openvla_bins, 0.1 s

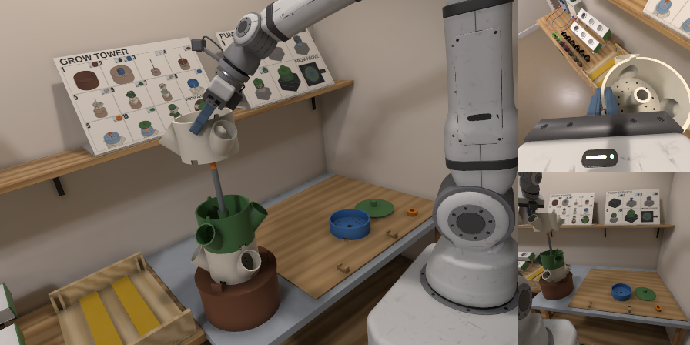R -134 -97 767, -58 76 30, 0 -36 93, 8. Camera 698, -16 -92 -36

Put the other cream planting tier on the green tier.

128 129 128 128 128 128 1
